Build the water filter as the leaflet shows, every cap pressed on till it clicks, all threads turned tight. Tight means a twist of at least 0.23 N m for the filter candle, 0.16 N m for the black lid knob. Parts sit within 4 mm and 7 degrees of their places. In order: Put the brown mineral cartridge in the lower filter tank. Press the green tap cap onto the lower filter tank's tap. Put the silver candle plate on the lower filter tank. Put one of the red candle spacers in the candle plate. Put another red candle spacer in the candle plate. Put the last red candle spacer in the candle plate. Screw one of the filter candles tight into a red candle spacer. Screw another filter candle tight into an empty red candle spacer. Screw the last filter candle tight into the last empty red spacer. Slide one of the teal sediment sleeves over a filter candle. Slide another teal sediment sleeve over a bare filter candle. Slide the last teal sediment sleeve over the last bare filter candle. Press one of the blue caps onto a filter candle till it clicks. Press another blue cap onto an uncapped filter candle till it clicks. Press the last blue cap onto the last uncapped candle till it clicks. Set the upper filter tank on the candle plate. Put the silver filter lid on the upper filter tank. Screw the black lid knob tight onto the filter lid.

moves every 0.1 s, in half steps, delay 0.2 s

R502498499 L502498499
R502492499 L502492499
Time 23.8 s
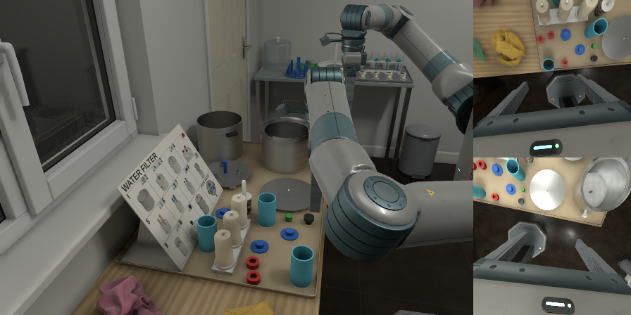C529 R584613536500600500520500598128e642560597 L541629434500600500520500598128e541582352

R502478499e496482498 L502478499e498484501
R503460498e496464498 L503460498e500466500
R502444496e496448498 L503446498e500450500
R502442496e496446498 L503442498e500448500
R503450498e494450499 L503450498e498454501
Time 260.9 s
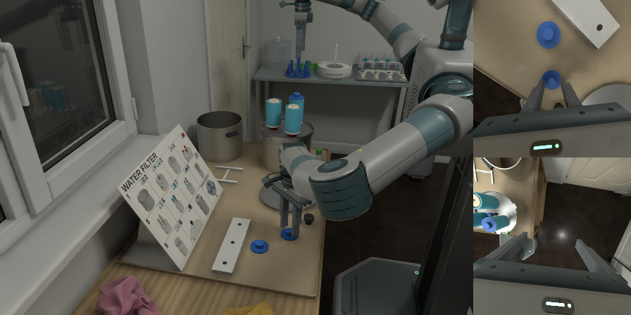C529 R567601663500600500526500596128e647558679 L535695478500600500445500584042e545601397

hold
hold
L502500499500500500472
hold
hold
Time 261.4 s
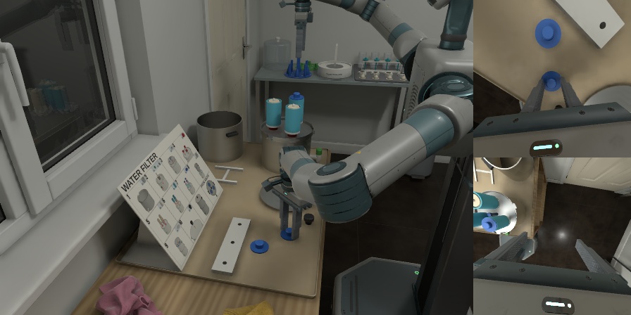C529 R567601663500600500526500596128e647558679 L535697478500600500446500584042e545603398

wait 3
L501486502
L500468507
L501440527
L502418552
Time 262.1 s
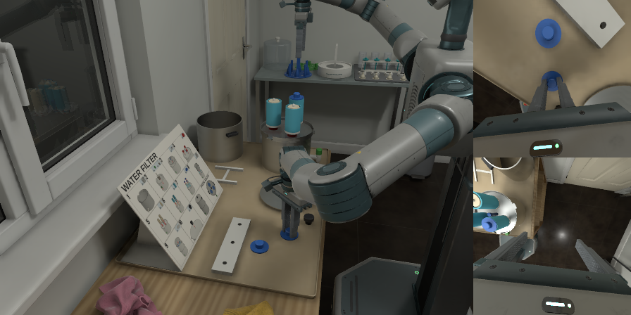C529 R567601663500600500526500596128e647558679 L535697478500600500446500584025e545603398

L501406580e449456569
L500406598
L499412611
L499416617
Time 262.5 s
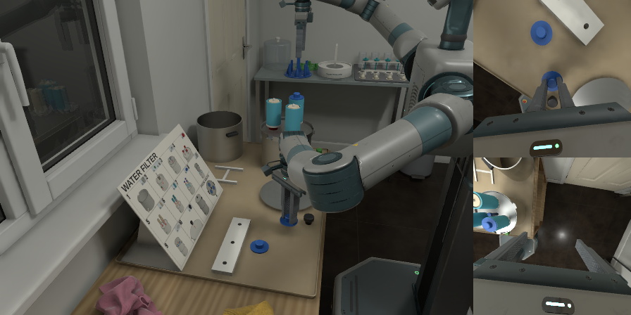C529 R567601663500600500526500596128e647558679 L535685485500600500445500584025e541598403

L501418620
L501416620
L501416620e460452619
L500416618e468446623
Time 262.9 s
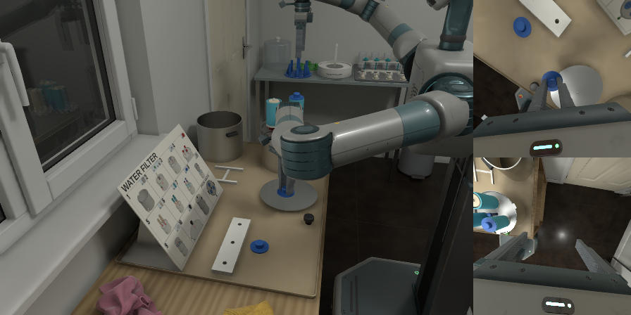C529 R567601663500600500526500596128e647558679 L534671504500600500445500584025e531591420

L500418618
L500420618
L500418618
L500416618
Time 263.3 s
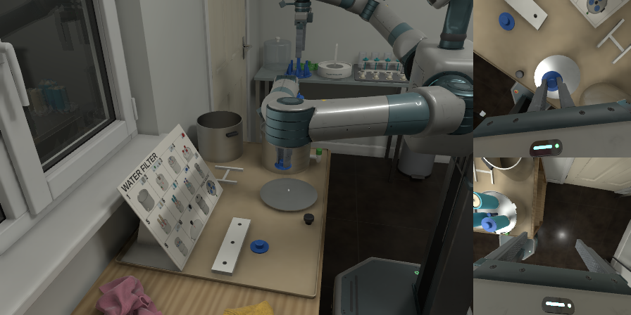C529 R567601663500600500526500596128e647558679 L534658524500600500445500584025e525583440

L501418617
L500416618
L500418618
L500418618
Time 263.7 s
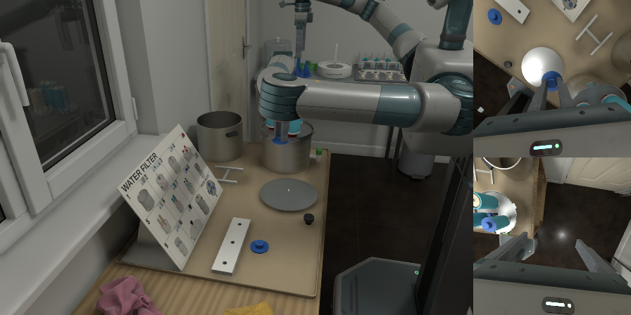C529 R567601663500600500526500596128e647558679 L533644545500600500445500584025e524575460

L501418617501500502500
L500418618
L501420620
L501428620
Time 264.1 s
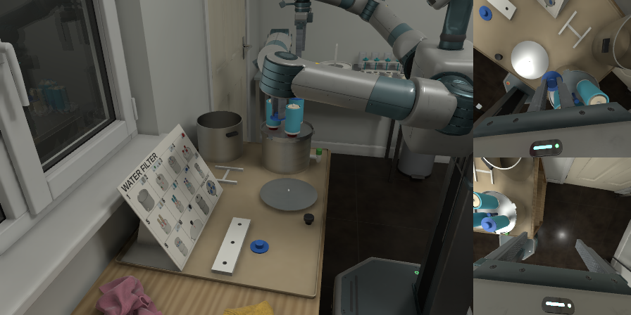C529 R567601663500600500526500596128e647558679 L533631565501600500445501584025e527568480

L502444614
L501466603
L500500578
L499526551
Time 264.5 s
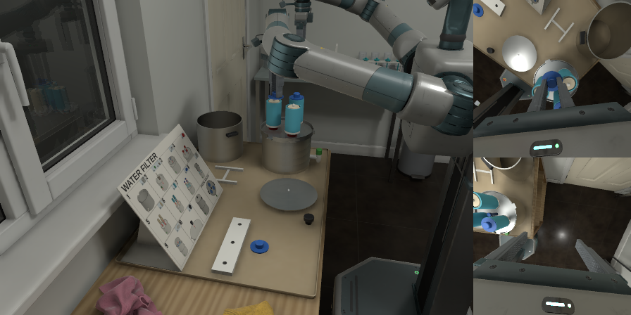C529 R567601663500600500526500596128e647558679 L533619585501600499446501584025e534561501

L498536524
L499532508
L500520500
hold
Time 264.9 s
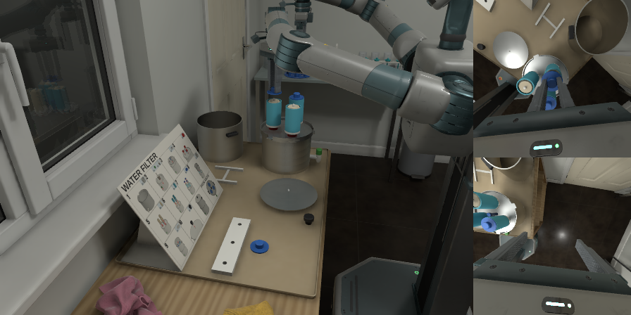C529 R567601663500600500526500596128e647558679 L533621596500600500446500584025e538563511

hold
L503498498
hold
hold
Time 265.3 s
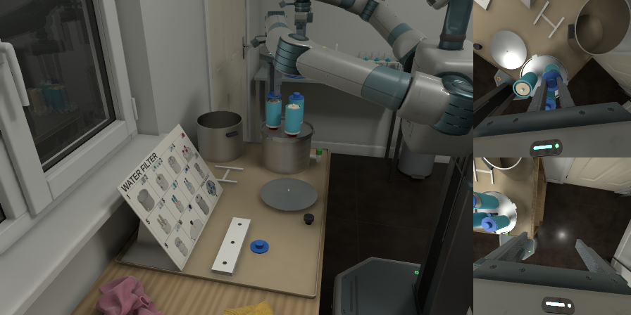C529 R567601663500600500526500596128e647558679 L532623597500600500446500584025e538565512

hold
hold
L501496494
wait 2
L502498496
hold
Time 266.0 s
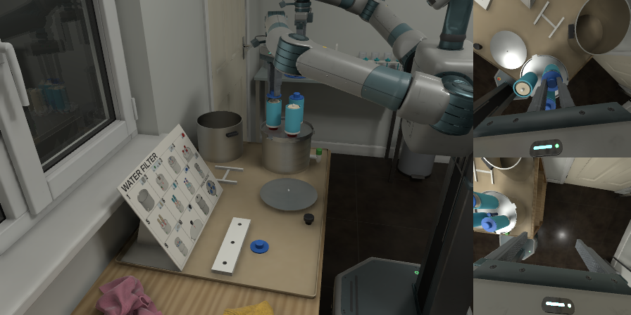C529 R567601663500600500526500596128e647558679 L532623597500600500446500584025e538564511

hold
L503510498
L506520498
L506530498
L504530499
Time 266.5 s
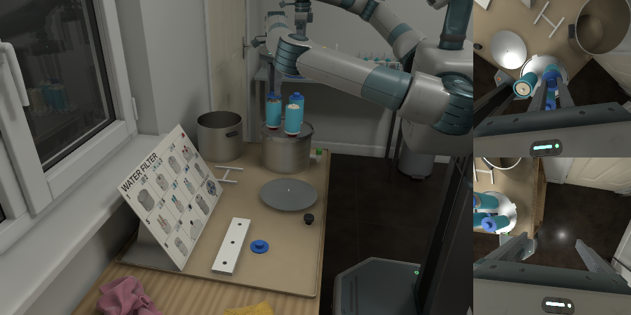C529 R567601663500600500526500596128e647558679 L533624596500600500446500584025e538565511

L503528498
L503524498
L503518498
L505520496
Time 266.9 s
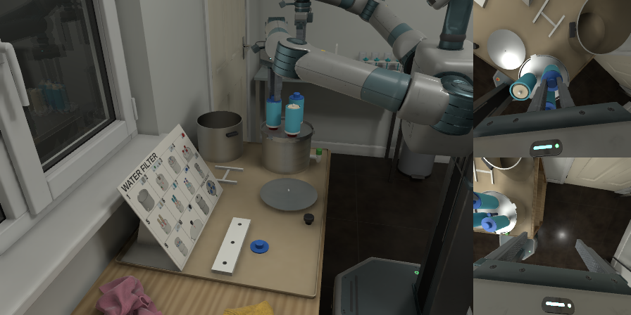C529 R567601663500600500526500596128e647558679 L533628597500600500445500584025e537567511

hold
hold
hold
L505510496
L505500496500500500511
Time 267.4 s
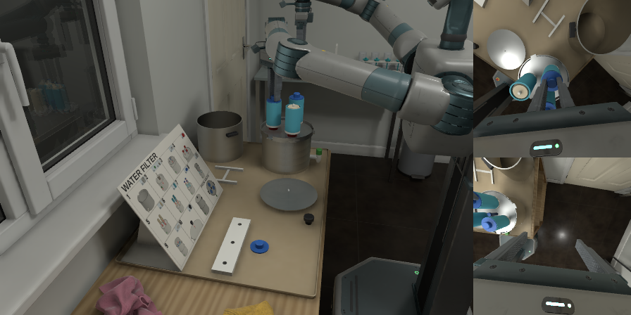C529 R567601663500600500526500596128e647558679 L533628597500600500445500584025e537568512

L505498496
hold
hold
hold
hold
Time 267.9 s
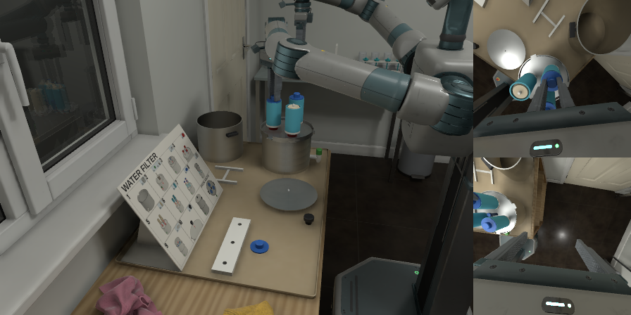C529 R567601663500600500526500596128e647558679 L533628597500600500445500584025e537567511

L502496496
L500484497
L500468497
L501450492
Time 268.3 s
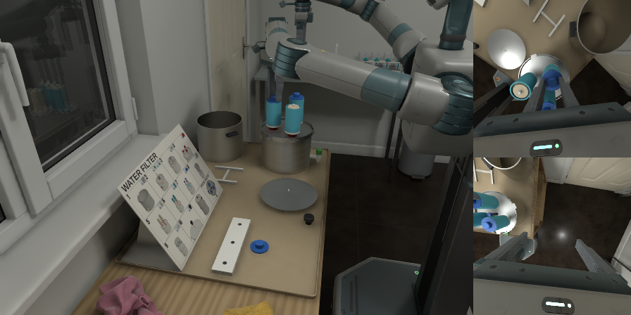C529 R567601663500600500526500596128e647558679 L533628597500600500445500584036e537567511

L499442483e506464495
L496454458
L491476432500500500506
L486508403
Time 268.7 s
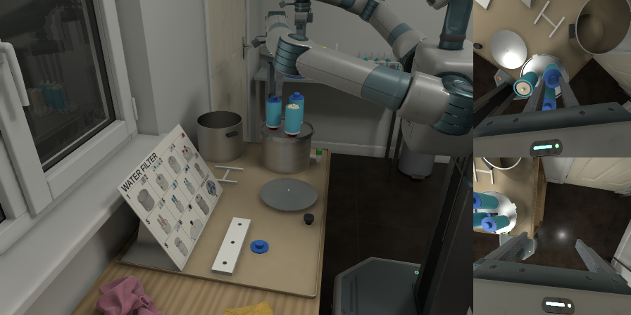C529 R567601663500600500526500596128e647558679 L533622596500600500445500584036e538564511

L480532385
L480548375
L480554372
L482554371
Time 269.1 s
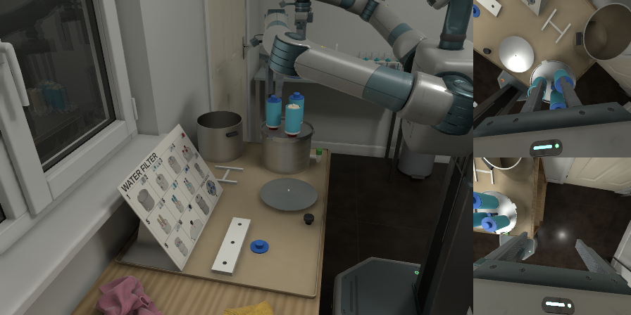C529 R567601663500600500526500596128e647558679 L531621583499600500445499584042e532562497

L482556371
L482556371
L480556372
L479556370
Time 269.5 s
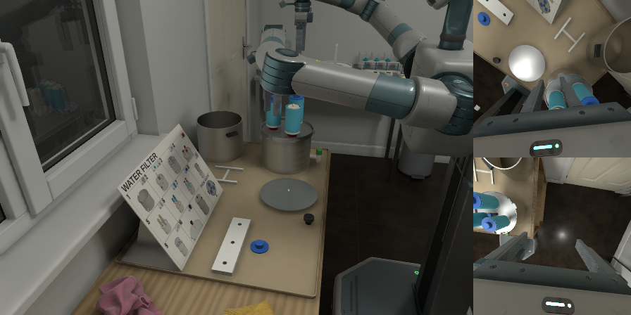C529 R567601663500600500526500596128e647558679 L527630562499600501445499584042e526568476

L480554372e499532380
L480556372
L480554372
L482556371
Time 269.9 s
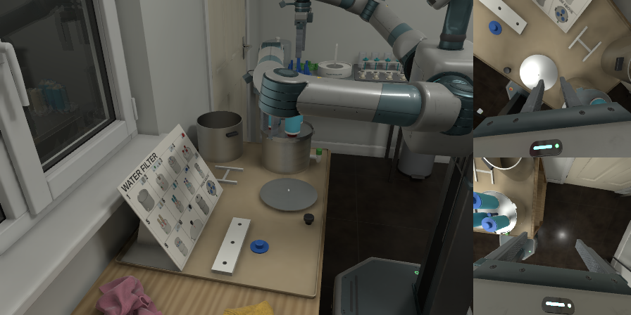C529 R567601663500600500526500596128e647558679 L523640541500600501445499584042e524574455

L480556372
L480556372
L480556372
L480556372e542530387
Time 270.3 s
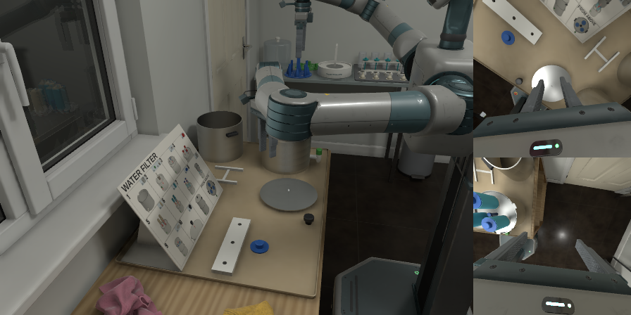C529 R567601663500600500526500596128e647558679 L520649520500600501445499584042e527580435

L480556372e547528391
L480556372e551524398
L480558372
L481564376
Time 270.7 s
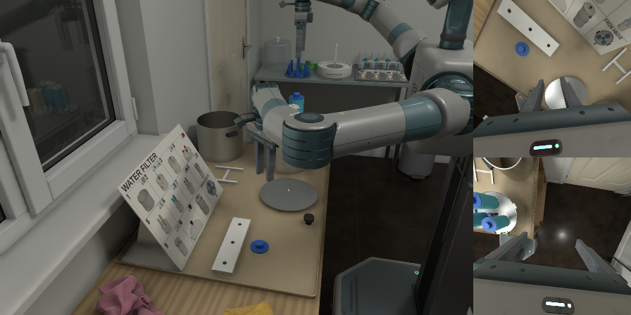C529 R567601663500600500526500596128e647558679 L516659499500600501445499584042e533586415

L482570381
L483576392
L487582407
L489578433
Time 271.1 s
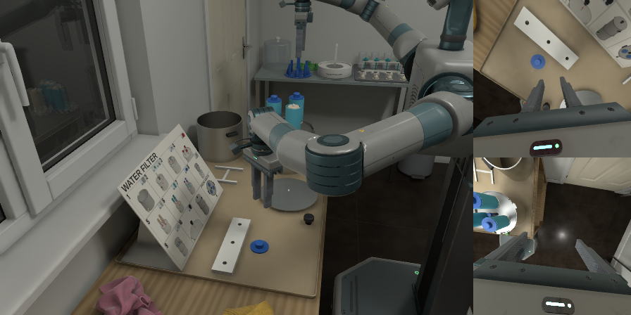C529 R567601663500600500526500596128e647558679 L513670479500600501445500584042e543591399

L494572456
L497554477
L500538490
L500520497
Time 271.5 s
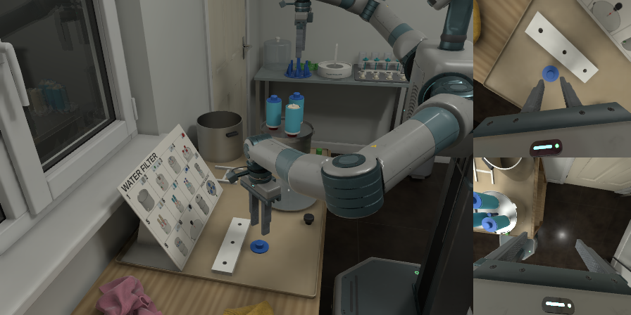C529 R567601663500600500526500596128e647558679 L510683466500600500445500584042e549596392

hold
hold
hold
hold
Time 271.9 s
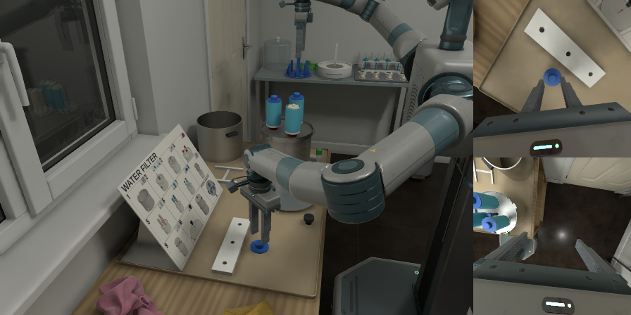C529 R567601663500600500526500596128e647558679 L510688465500600500445500584042e549599392

hold
L501498502
hold
L501498502
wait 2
L500514500e495502506
L500528500e491506512
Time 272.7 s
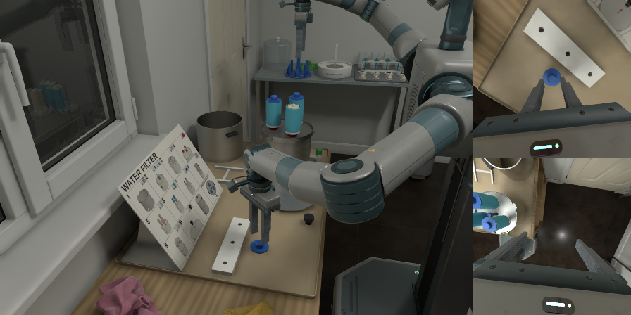C529 R567601663500600500526500596128e647558679 L510688465500600500445500584042e549599392

L500542500
L503542500500502500500
L503534500
L502524499
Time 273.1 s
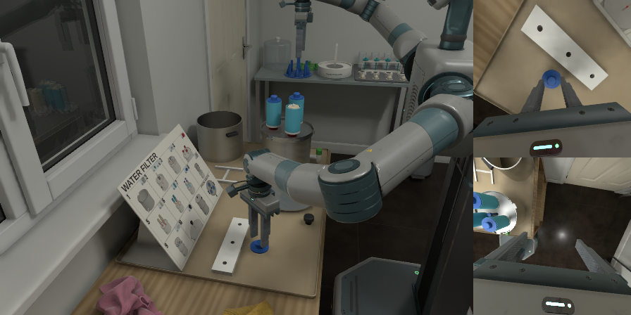C529 R567601663500600500526500596128e647558679 L510693465500600500445500584042e548599393

hold
hold
hold
L503500498500500500472
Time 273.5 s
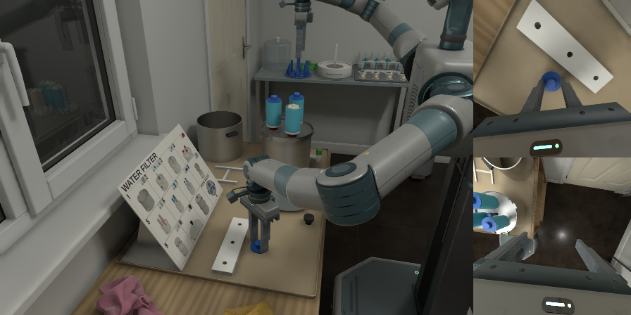C529 R567601663500600500526500596128e647558679 L510697465500600500446500584042e548602394

hold
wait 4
L503486500
L502468503
L507434520
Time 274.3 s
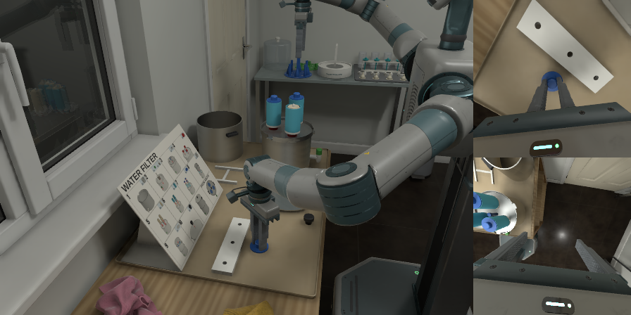C529 R567601663500600500526500596128e647558679 L510697465500600500446500584025e548602394

L514410537
L523396563
L530398583
L537404600e452460562
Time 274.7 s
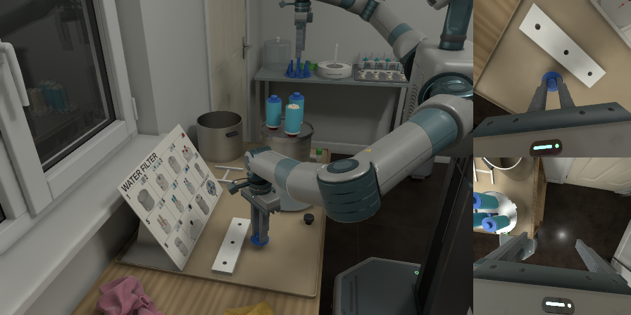C529 R567601663500600500526500596128e647558679 L511689468500600500446500584025e548599394

L540414608
L542420614
L543424616
L544428617
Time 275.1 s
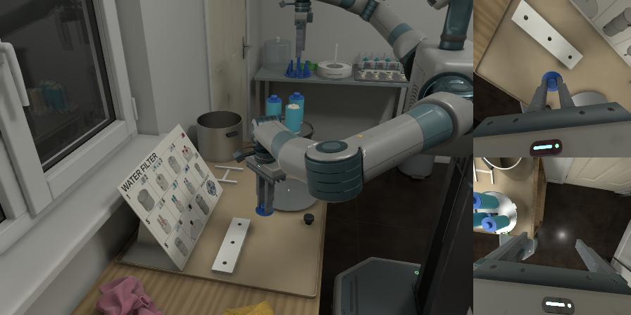C529 R567601663500600500526500596128e647558679 L516673483500600500446500584025e541592402

L544428617e452460605
L543430618
L543428618
L543428618
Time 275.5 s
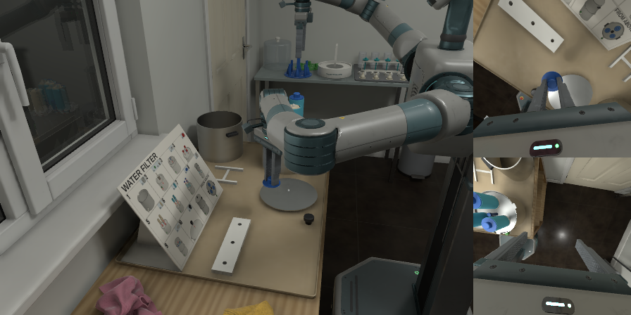C529 R567601663500600500526500596128e647558679 L523661502500600500446500584025e532587418

L544428617
L544430617
L544428617
L544430617e492452624
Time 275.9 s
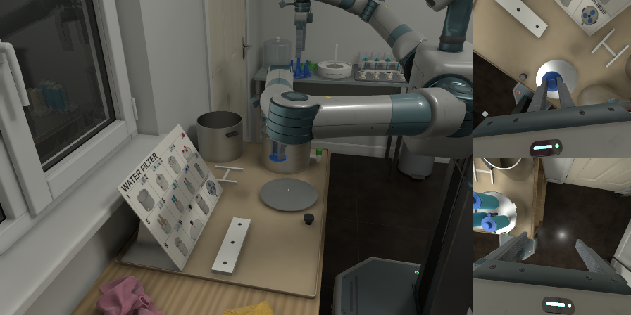C529 R567601663500600500526500596128e647559679 L529649522500600499446500584025e526579438

L544430617e499450624
L544430617
L544430617
L541428617
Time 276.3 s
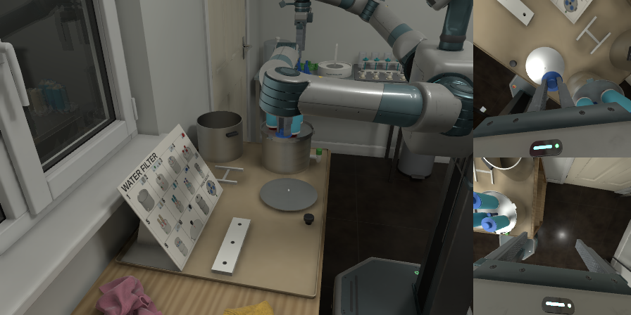C529 R567601663500600500526500596128e647558679 L536637542500600499446501584025e524571458

L543430616
L542436611
L539448604
L530474583
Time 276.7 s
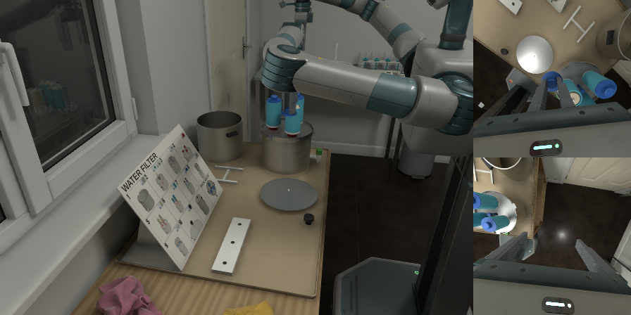C529 R567601663500600500526500596128e647558679 L543626562500600499446501584025e527564479

L523498560
L514516532
L507522512
L503516500
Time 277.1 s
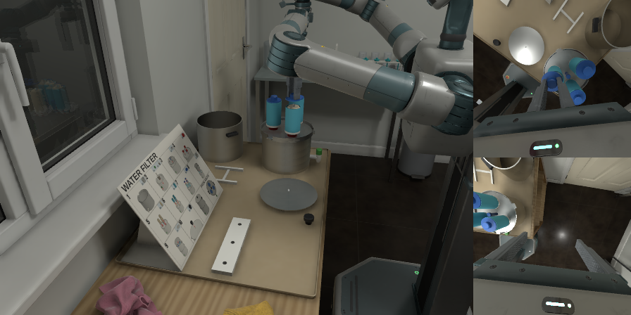C529 R567601663500600500526500596128e647558679 L549620578500600499446501584025e532560495

hold
hold
hold
hold
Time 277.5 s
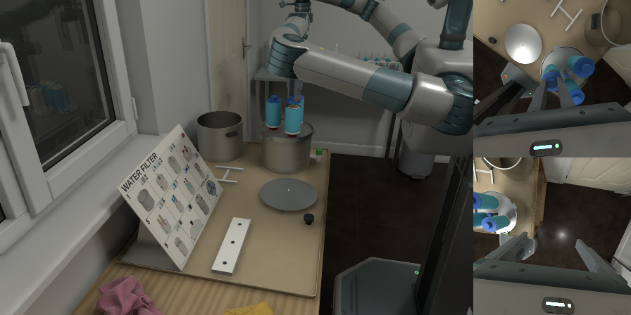C529 R567601663500600500526500596128e647558679 L549623580500600500446500584025e532562496

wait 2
L502500496
hold
L502498496
hold
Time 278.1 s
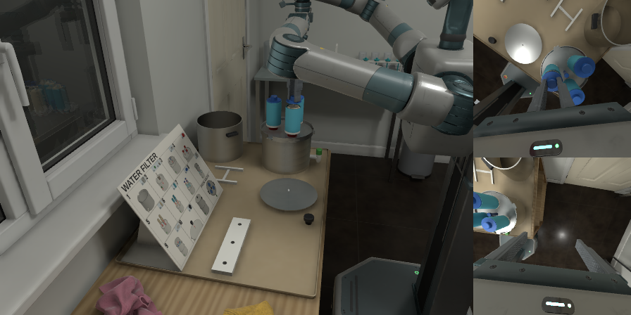C529 R567601663500600500526500596128e647558679 L549623580500600500446500584025e532562496

hold
L503508498
L503520498
L503530498
L502530499
L502526499
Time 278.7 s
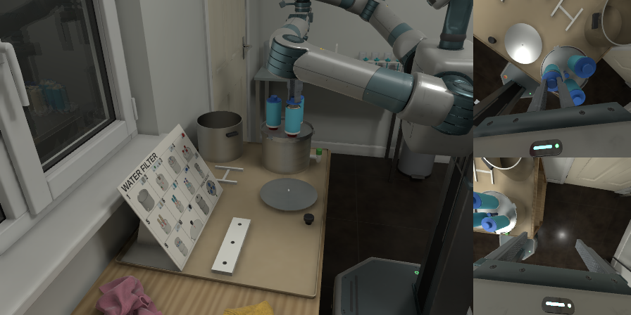C529 R567601663500600500526500596128e647558679 L550625580500600500446500584025e532563496

L503522498
L503518498
L503518498
hold
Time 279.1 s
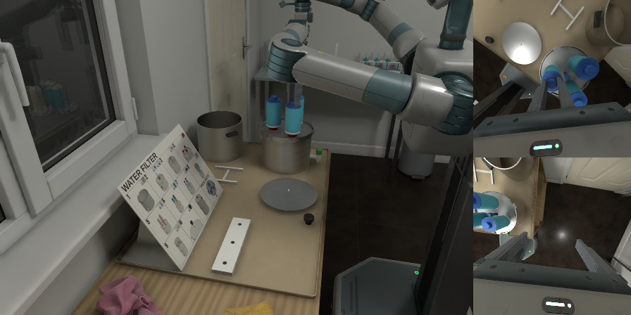C529 R567601663500600500526500596128e647558679 L549628580500600500446500584025e531565496

hold
L503508498
L503500498500500500511
hold
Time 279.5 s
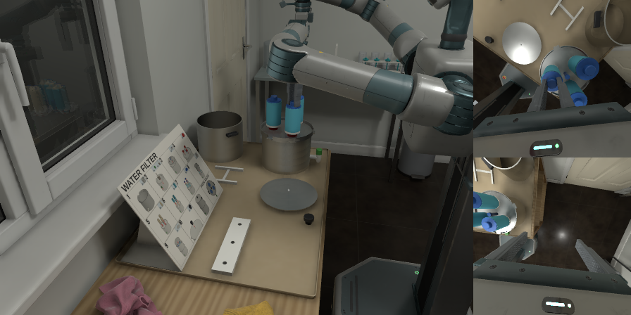C529 R567601663500600500526500596128e647558679 L549628580500600500446500584025e531565497

L504498495
hold
L504496495
L504484495
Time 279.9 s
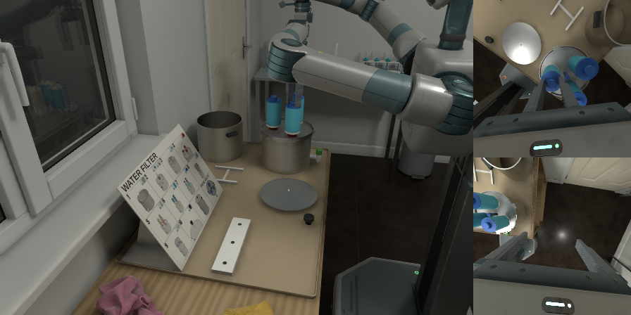C529 R567601663500600500526500596128e647558679 L549628580500600500446500584036e531565497

L500470497
L489452496500498500500
L473444491500496500500e507468492
L444456483500488500500
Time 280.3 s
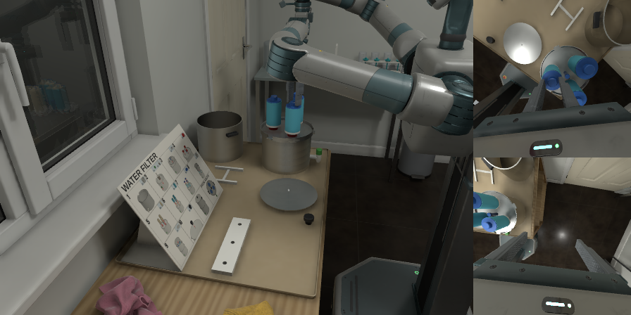C529 R567601663500600500526500596128e647558679 L549626580500600500446500584036e532564496

L418478475500476500492
L394510467500458500500
L380532465501442502500
L375548465501430502500
